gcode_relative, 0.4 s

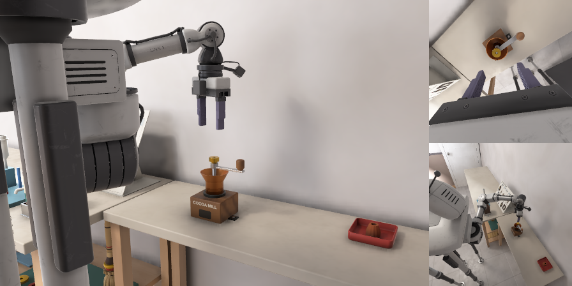R 644 169 266, 0 0 -100, -13 -99 0, 70. Base. Camera -24 -544 425, 67 71 -21, 72 -69 -1

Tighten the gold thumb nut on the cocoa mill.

G91 G1 X-16.8 Y-7.8 Z9.3 A0.1 B-0.3 C3.8 S69.1
